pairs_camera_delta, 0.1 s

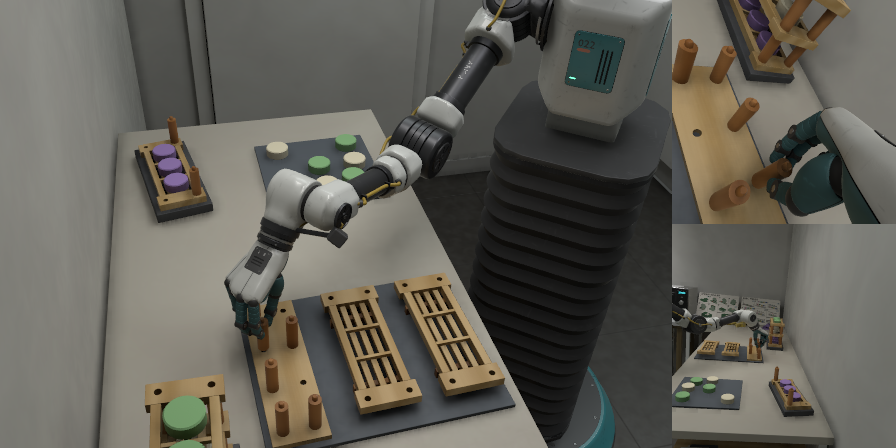R -123 166 1149, -4 82 57, -57 45 -68, 11, tips 15 32 124, 24 60 126, 7 57 125, -10 40 60, -21 40 54. Base. Camera 912, 1 -79 -61

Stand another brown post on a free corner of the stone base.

position x=-15 y=-27 z=-1 rotation rx=+0.1 ry=+1.7 rz=+1.2 grip=-11 thumb thumb_x=+2 thumb_y=+17 thumb_z=-6 index index_x=-2 index_y=-9 index_z=-3 middle middle_x=-1 middle_y=-9 middle_z=-4 ring ring_x=+0 ring_y=+1 ring_z=-2 little little_x=+0 little_y=+0 little_z=-1 | base forward=+0 left=+0 turn_left=+0.0
